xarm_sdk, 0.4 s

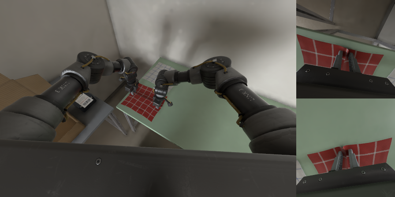R 494 -56 814, 0 0 -100, -88 48 0, 20. L 609 149 813, 0 0 -100, 88 -48 0, 20. Base. Head 3 58. Camera 117 3 1514, 53 3 -85, 5 -100 0
right.set_servo_cartesian([493.7, -56.1, 813.5, -180.0, 0.1, -118.5])
right.set_gripper_position(151)
left.set_servo_cartesian([609.3, 149.0, 813.4, 179.8, -0.2, 61.6])
left.set_gripper_position(156)
base.move(0.0, 0.0, 0.0)
head.move(2.9, 58.0)

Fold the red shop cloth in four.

right.set_servo_cartesian([494.1, -56.2, 810.3, -180.0, 0.1, -118.5])
right.set_gripper_position(111)
left.set_servo_cartesian([609.2, 149.1, 810.3, 180.2, -0.1, 61.6])
left.set_gripper_position(114)
head.move(2.8, 58.0)
